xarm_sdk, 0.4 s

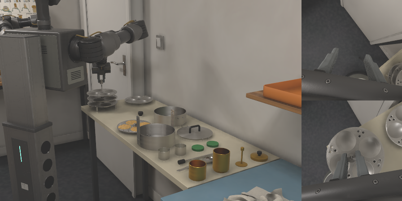R 505 23 978, 35 30 -89, 65 -76 0, 18. L 539 394 1078, 42 6 -91, 14 -99 0, 60. Base. Camera -1203 -1270 1455, 84 47 -28, 48 -88 -1
right.set_servo_cartesian([504.8, 23.2, 977.7, -180.0, -27.4, 40.7])
right.set_gripper_position(140)
left.set_servo_cartesian([539.3, 394.3, 1077.7, 179.9, -25.0, 8.1])
left.set_gripper_position(463)
base.move(0.0, 0.0, 0.0)

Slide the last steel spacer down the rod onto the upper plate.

right.set_servo_cartesian([504.4, 22.9, 968.4, -180.0, -27.4, 40.7])
right.set_gripper_position(1)
left.set_servo_cartesian([539.4, 394.4, 1077.6, 179.9, -25.1, 8.0])
